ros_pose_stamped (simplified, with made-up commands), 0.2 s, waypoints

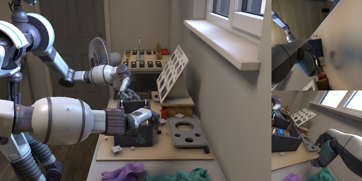R 653 -348 1036, 31 34 -89, 59 66 46, 62, tips 21 17 153, 34 99 154, 9 100 155. L 590 197 932, 69 -49 -53, 59 81 1, 32, tips 22 -20 153, 22 -92 154, 9 -54 83. Base. Camera 629 -1273 1588, -2 93 -37, 100 1 -3
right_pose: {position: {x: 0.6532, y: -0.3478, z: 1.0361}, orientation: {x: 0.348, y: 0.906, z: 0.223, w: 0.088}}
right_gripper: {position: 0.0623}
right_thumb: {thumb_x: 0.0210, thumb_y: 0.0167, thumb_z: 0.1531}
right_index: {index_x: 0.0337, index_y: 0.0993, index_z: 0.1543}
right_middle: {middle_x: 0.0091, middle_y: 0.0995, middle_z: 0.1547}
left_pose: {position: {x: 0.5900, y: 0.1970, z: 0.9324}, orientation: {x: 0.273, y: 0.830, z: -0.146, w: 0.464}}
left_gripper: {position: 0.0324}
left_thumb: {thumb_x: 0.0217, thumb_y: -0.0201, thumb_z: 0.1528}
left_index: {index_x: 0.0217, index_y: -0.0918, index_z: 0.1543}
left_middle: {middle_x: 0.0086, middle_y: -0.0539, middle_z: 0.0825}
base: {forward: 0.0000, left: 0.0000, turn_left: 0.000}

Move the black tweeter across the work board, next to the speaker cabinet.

right_pose: {position: {x: 0.6530, y: -0.3480, z: 1.0359}, orientation: {x: 0.349, y: 0.906, z: 0.221, w: 0.089}}
right_gripper: {position: 0.0621}
right_thumb: {thumb_x: 0.0211, thumb_y: 0.0162, thumb_z: 0.1531}
right_index: {index_x: 0.0338, index_y: 0.0991, index_z: 0.1543}
right_middle: {middle_x: 0.0091, middle_y: 0.0994, middle_z: 0.1546}
left_pose: {position: {x: 0.5273, y: 0.1842, z: 0.9444}, orientation: {x: 0.298, y: 0.821, z: -0.167, w: 0.457}}
left_gripper: {position: 0.0174}
left_thumb: {thumb_x: 0.0218, thumb_y: -0.0326, thumb_z: 0.1511}
left_index: {index_x: 0.0227, index_y: -0.0803, index_z: 0.1525}
left_middle: {middle_x: 0.0086, middle_y: -0.0549, middle_z: 0.0795}
